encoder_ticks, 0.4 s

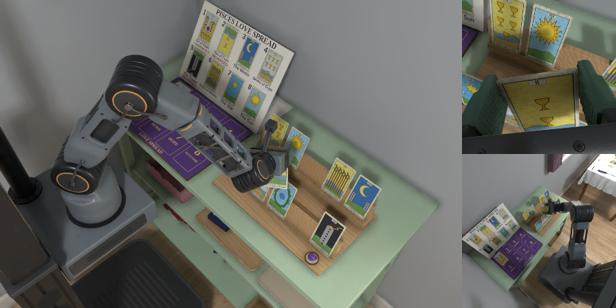R joints 49 28 115 87 54 29, 482 -257 206, 82 29 -49, 44 -87 23, 70. Torso joints 522. Base. Camera -141 -736 1121, 45 47 -76, 72 -69 0
2609,2366,3357,3037,2664,2374,70,522,0,0,2048

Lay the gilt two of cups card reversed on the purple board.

2520,2298,3413,2942,2651,2334,69,522,0,0,2048
